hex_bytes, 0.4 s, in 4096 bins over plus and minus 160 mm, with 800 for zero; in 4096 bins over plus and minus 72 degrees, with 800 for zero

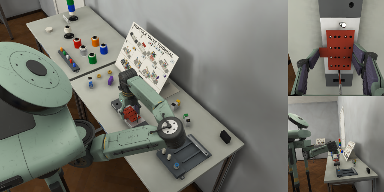R -63 1067 927, 0 100 0, 83 0 56, 73. Base. Camera 1115, 1 71 70, 100 -1 0

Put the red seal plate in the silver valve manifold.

8067FF8598008008007BD800800800
